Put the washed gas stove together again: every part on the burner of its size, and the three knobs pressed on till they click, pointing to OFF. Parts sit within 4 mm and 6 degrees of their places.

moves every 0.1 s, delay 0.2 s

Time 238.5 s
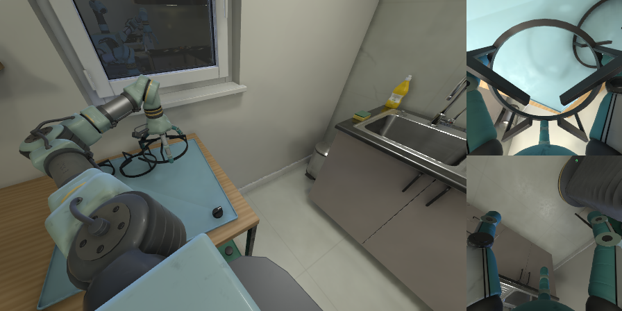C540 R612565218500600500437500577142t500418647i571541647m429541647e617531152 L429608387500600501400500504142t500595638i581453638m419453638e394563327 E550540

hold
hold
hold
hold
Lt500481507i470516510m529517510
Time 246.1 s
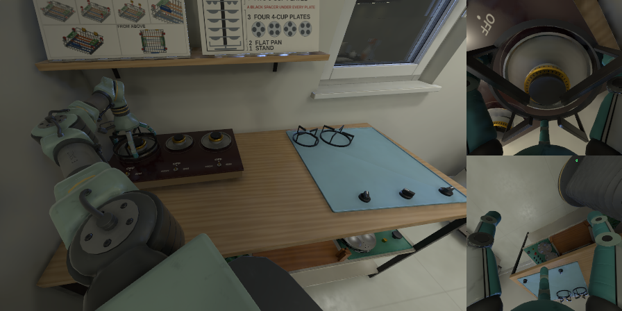C540 R612565218500600500437500577142t500418647i571541647m429541647e617531152 L390615404500600500401501510142t500595637i582454638m419454638e400558333 E550540

hold
hold
Li471515510
hold
L500497498
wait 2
L500498498
L500499498
L501501498501500499500
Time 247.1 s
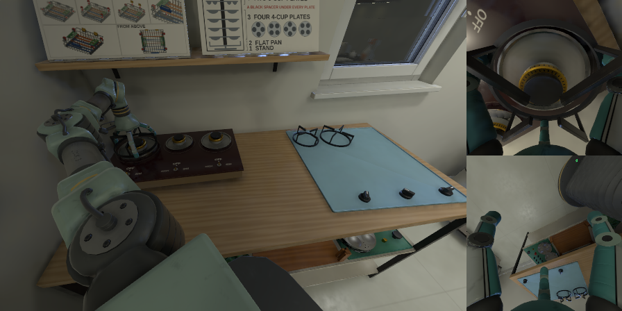C540 R612565218500600500437500577142t500418647i571541647m429541647e617531152 L390616405500600500400500510142t500595637i581454638m419454638e402558335 E550540

L501502497
L501505497
L501508497
L500511498
L500512499
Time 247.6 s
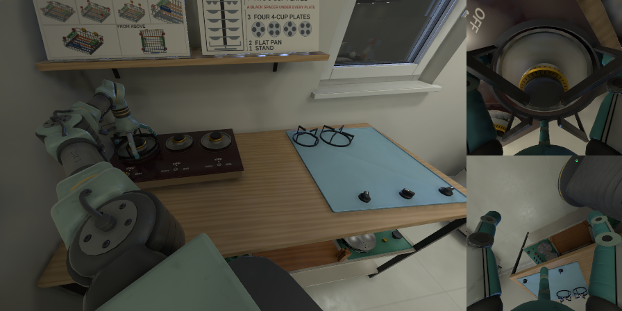C540 R612565218500600500437500577142t500418647i571541647m429541647e617531152 L390617405501600501401501510142t500595637i581454638m419454638e401559335 E550540

L500508499
hold
hold
L500498498
hold
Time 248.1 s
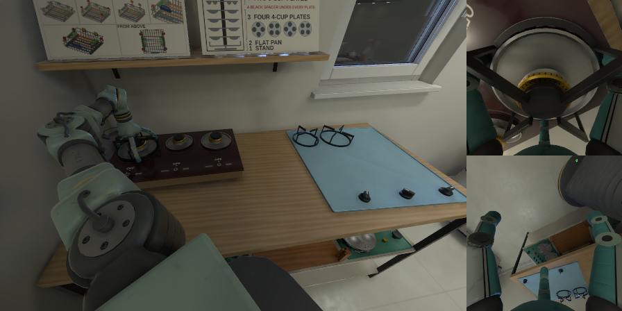C540 R612565218500600500437500577142t500418647i571541647m429541647e617531152 L390622405501600501401501510142t500595637i582454638m419454638e401560335 E550540

hold
L500499498t500486506i478511509m522513509
Lt500495502i493504504m507504504
Lt500501499i501500499m499500499
Lt500502498i502499498m498499498
Lt500503498i503498498m497498498
hold
L500497499t500505496i505497498m495497498
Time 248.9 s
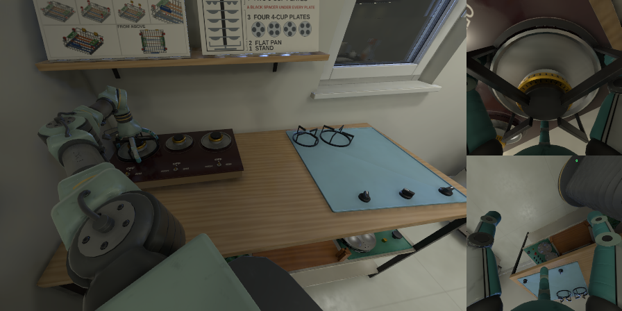C540 R612565218500600500437500577142t500418647i571541647m429541647e617531152 L390622405501600500401501510142t500598635i584453637m416453637e401560335 E550540

L500494499t500505496i505497497m495496497
L500490499i505497497
L500482499m497498498
L500474499t500501499i502498498m498499498
L500468498e502495502
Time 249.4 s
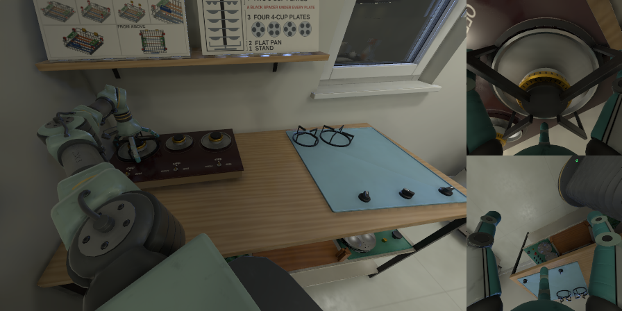C540 R612565218500600500437500577142t500418647i571541647m429541647e617531152 L390621405501600501400501510142t500604631i590449633m410448633e401560335 E550540

L500467496t500501500m499499499
L502471491
L502478485500499500500
L504486478
L506492473499498500500
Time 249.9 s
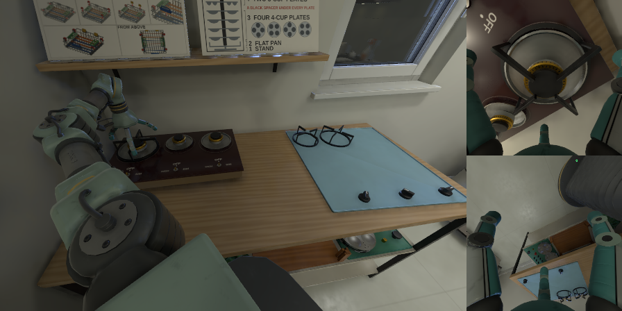C540 R612565218500600500437500577142t500418647i571541647m429541647e617531152 L390611404501600501401501510142t500605630i591447632m408447632e400558334 E550540

L508496471499497500500
L510497470499496500500
L512495471500496500500
L514493472500496500500
L516489473500496500500
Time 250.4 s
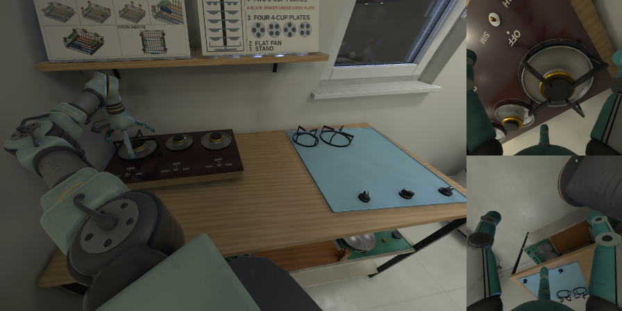C540 R612565218500600500437500577142t500418647i571541647m429541647e617531152 L393608395500600500400500507142t500605631i591447632m408447632e394559326 E550540

L519486473499496500500
L527485469499496500500
L535486464499496500500
L541490460
L542495458t500495504i496502503m504502502
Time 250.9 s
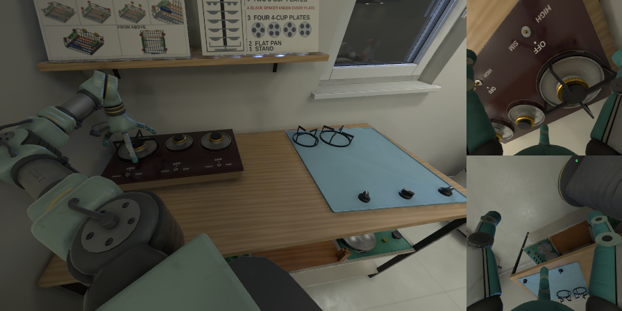C540 R612565218500600500437500577142t500418647i571541647m429541647e617531153 L400605385500600500400500501142t500605631i591447632m408447632e388559317 E550540

L534498466t500487510i489506508m511506508
L523499475i489506508
L512499486t500488509i491505507m510506508
Lt500491506i495503504m510506507
Lt500497502i496503503m505503503
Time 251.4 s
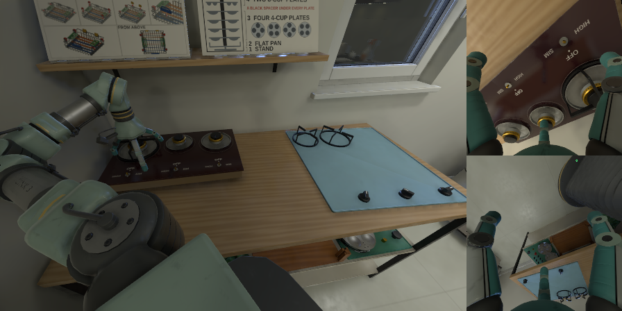C540 R612565218500600500437500577142t500418647i571541647m429541647e617531153 L413603372500600500400500499142t500594639i582452639m417452638e385561311 E550540

Lt500497501i495503503m504503503
Lt500498501i496503503m502501502
Lt500497501i493504503m506504503
Lt500499501i498501502m502501501
Lt500495502i492505504m510505504 B503499499
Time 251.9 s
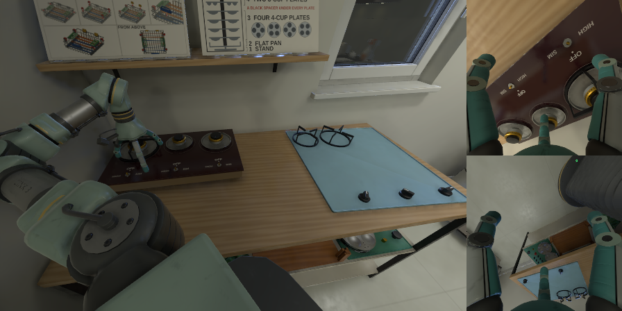C540 R612565218500600500437500577142t500418647i571541647m429541647e617531153 L414603371500600499400500499142t500587644i576456643m424456644e384561310 E550540

Lt500501500i501499500m498499499 B511494494
Lt500501500 B523487488
Lm495497498 B536480481
B547474476
B554470472
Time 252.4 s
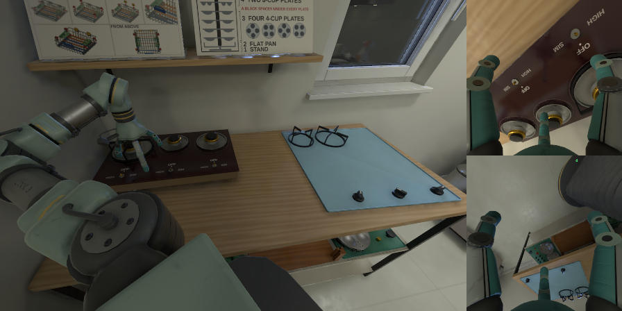C539 R613564218501600500437501577142t500418647i571541647m429541647e619531153 L415604371501600500400501500142t500586645i573458645m427458645e385561309 E551540

B558467470
B559467470
B557468470
B551471473
B543475477
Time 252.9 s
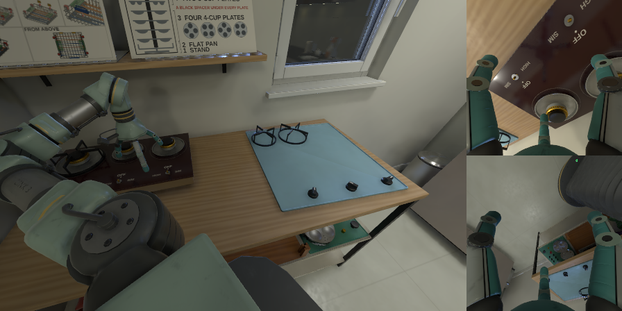C540 R612565218500600500437500577142t500418647i571541647m429541647e614531153 L414603371500600499400500500142t500586645i574457645m425457644e380561308 E550540

B533482483
B521489489
B509495495
B508497496
B517497492
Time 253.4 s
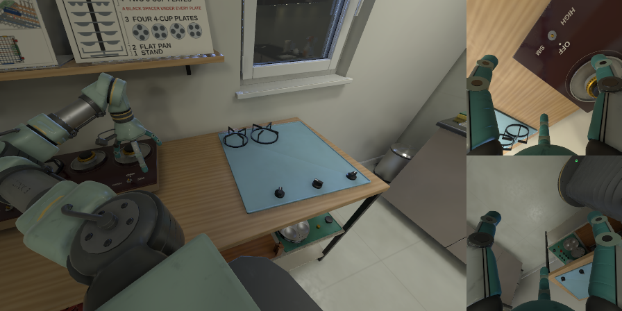C540 R611566217499600500437500577142t500418647i571541647m429541647e614531152 L412603371499600499400499499142t500586645i574457645m425457644e381561309 E550540

B530494485
L509499504500500501500 B542491479
B551488475
B557486472
B560485471
